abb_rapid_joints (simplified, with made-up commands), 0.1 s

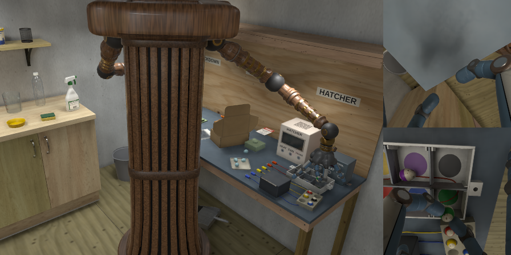R joints 74 58 100 73 -61 -72 33, -189 -815 907, 0 0 -100, -99 13 0, 19, tips 0 -19 162, 129 0 171, 0 19 162, -129 0 171. L joints 27 52 -78 79 51 -92 94, 729 89 1019, 0 -1 -100, -67 -74 1, 46, tips 0 32 163, 144 0 159, 0 -33 163, -146 0 157. Torso joints 602. Base. Camera -1605 -22 1858, 91 -7 -42, -6 -100 3
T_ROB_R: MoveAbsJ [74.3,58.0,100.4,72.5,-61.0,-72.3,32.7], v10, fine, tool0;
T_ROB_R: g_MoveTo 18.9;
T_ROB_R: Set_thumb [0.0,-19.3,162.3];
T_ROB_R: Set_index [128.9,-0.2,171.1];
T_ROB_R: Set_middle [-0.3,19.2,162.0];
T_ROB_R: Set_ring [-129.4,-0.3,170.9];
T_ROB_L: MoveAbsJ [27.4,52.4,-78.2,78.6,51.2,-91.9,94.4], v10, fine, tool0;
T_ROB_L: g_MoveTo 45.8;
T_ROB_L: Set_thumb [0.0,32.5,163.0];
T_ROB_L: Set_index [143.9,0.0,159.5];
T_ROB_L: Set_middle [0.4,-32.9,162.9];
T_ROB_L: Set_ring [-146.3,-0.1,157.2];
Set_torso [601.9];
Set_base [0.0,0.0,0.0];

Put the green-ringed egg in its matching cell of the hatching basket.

T_ROB_R: MoveAbsJ [75.1,57.0,100.4,70.5,-60.5,-71.2,33.3], v80, fine, tool0;
T_ROB_R: g_MoveTo 4.3;
T_ROB_R: Set_thumb [0.0,-15.7,159.5];
T_ROB_R: Set_index [129.2,-0.2,171.3];
T_ROB_R: Set_middle [-0.2,11.7,157.1];
T_ROB_R: Set_ring [-129.8,0.2,170.6];
T_ROB_L: Set_index [147.4,0.0,156.1];
T_ROB_L: Set_middle [0.4,-33.0,162.8];
T_ROB_L: Set_ring [-146.1,-0.1,158.0];
